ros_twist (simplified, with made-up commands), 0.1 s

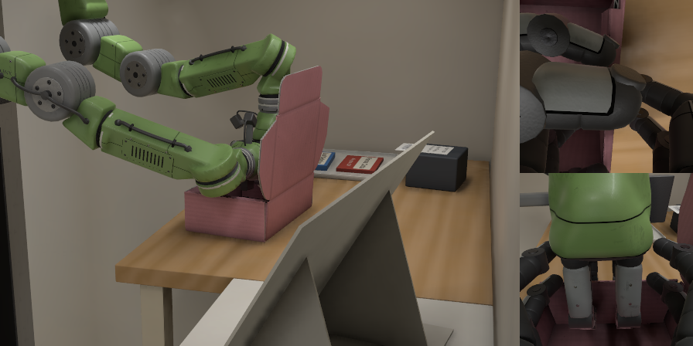R 563 106 102, 6 99 -11, 100 -6 0, 86, tips 18 -51 147, 18 51 147, -18 49 147, -18 -54 147. L 562 115 41, 1 0 -100, 5 100 0, 7, tips 18 13 143, 18 -11 143, -18 -11 143, -18 12 143. Base. Camera 1074 -1336 464, -34 91 -25, 94 35 0

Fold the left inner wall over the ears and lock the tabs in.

right_twist: {linear: {x: -0.001, y: -0.002, z: -0.014}, angular: {x: 0.00, y: 0.00, z: 0.00}}
right_gripper: {position: 0.086}
right_thumb: {thumb_x: 0.000, thumb_y: 0.000, thumb_z: 0.000}
right_index: {index_x: 0.000, index_y: 0.000, index_z: 0.000}
right_middle: {middle_x: 0.000, middle_y: 0.000, middle_z: 0.000}
right_ring: {ring_x: 0.000, ring_y: 0.000, ring_z: 0.000}
left_twist: {linear: {x: 0.000, y: 0.000, z: 0.000}, angular: {x: 0.00, y: 0.00, z: 0.00}}
left_gripper: {position: 0.008}
left_thumb: {thumb_x: 0.000, thumb_y: 0.000, thumb_z: 0.000}
left_index: {index_x: 0.000, index_y: 0.000, index_z: 0.000}
left_middle: {middle_x: 0.000, middle_y: 0.000, middle_z: 0.000}
left_ring: {ring_x: 0.000, ring_y: 0.000, ring_z: 0.000}
cmd_vel: {linear: {x: 0.000, y: 0.000}, angular: {z: 0.00}}
